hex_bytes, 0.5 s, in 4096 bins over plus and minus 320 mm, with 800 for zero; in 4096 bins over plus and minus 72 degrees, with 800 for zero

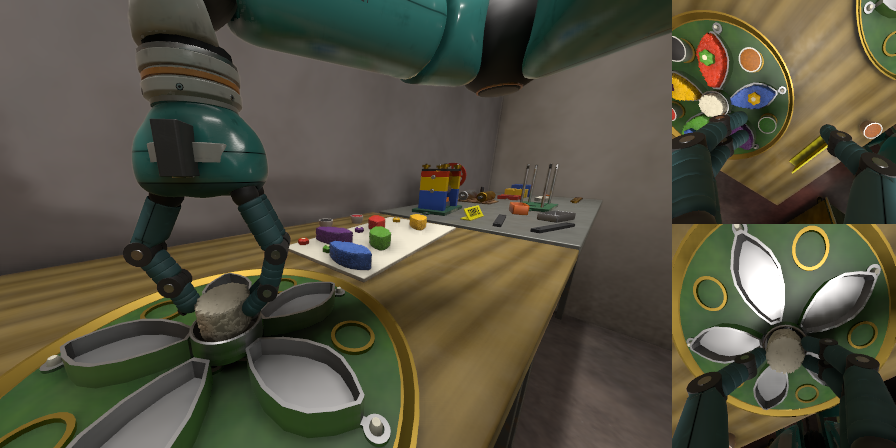R -99 105 176, 0 100 0, 99 0 13, 37, tips 0 -28 145, 12 26 146, -12 27 146. L -405 14 14, -1 100 0, 98 1 -18, 80, tips 0 49 146, 12 -48 147, -12 -48 147. Base. Camera 167, 0 23 97, 100 0 0

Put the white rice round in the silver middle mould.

801800826800800800D2B8008008008008008008008008008008008008008008005DA800800800800800800800800800800800800
